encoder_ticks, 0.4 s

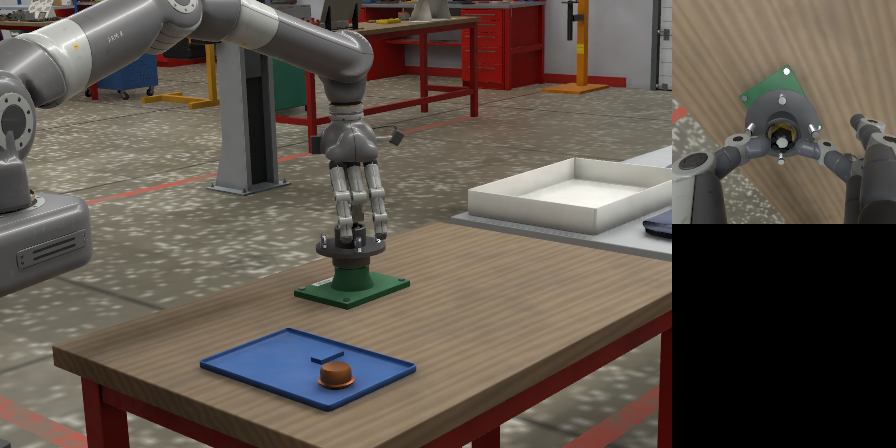R joints -4 69 -29 47 6 82 96, 802 -90 137, 0 0 -100, -74 -68 0, 28, tips 0 -28 158, 30 95 176, 0 23 160, -30 95 176. Torso joints 882. Base. Camera -849 -1024 599, 84 49 -24, 50 -87 -4
1997,2838,1715,2582,2113,2978,3140,28,0,-28,158,30,95,176,0,23,160,-30,95,176,882,0,0,2048

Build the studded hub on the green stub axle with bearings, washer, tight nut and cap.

2041,2824,1826,2576,2012,2958,2628,27,0,-27,158,30,118,163,0,24,160,-30,117,163,882,0,0,2048
